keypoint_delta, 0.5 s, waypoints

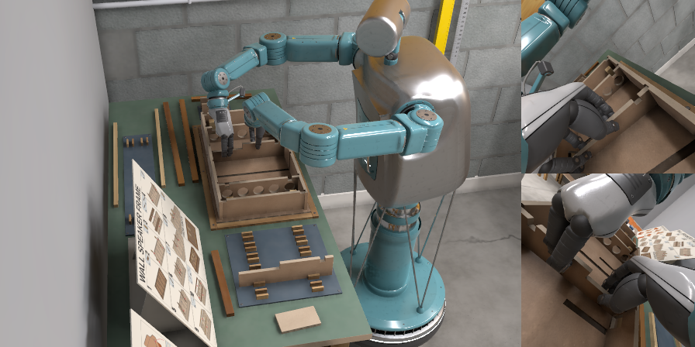R -99 1155 1618, 0 100 -3, 17 -3 -98, 3, tips 16 37 124, 22 55 125, 4 55 125. L -4 1138 1638, 1 100 -1, 17 -1 -98, 3, tips 16 -37 124, 21 -54 125, 5 -55 124. Base. Camera 1197, 0 61 79, 100 -1 0

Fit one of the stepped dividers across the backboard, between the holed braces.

R500500500501500496499500504t501509497i499494498m500497499 L500500501499501504501500495t501492498i500506498m500503499 B500500500
